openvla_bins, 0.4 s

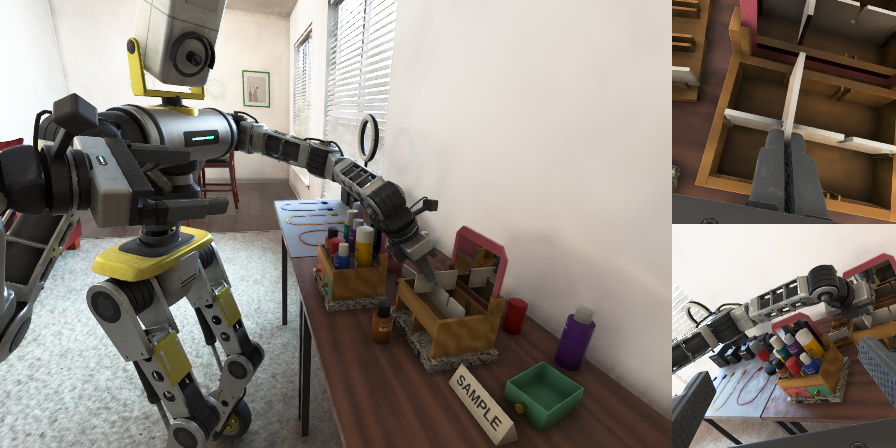R -184 -59 429, 68 -11 73, 62 62 -49, 110. L 203 112 711, 51 75 42, 26 33 -91, 3. Base. Camera 473, 5 -94 -33

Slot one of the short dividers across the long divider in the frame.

128 128 128 128 128 128 255 128 135 131 128 128 128 0 128 128 128
